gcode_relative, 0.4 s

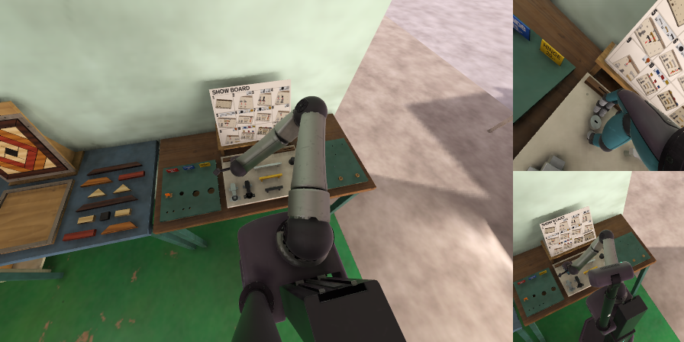R 508 148 909, 0 -4 -100, 100 5 0, 39, tips 15 20 124, 24 74 125, 6 74 125, -10 42 60, -22 40 55. Base. Head -12 60. Camera 8 141 1753, 49 -10 -87, -20 -98 0

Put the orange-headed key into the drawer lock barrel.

G91 G1 X0.0 Y0.5 Z15.3 A0.0 B0.0 C0.0 S38.6
M100 (ring) 0.1 -0.3 3.9
M100 (little) -0.5 -0.9 2.9
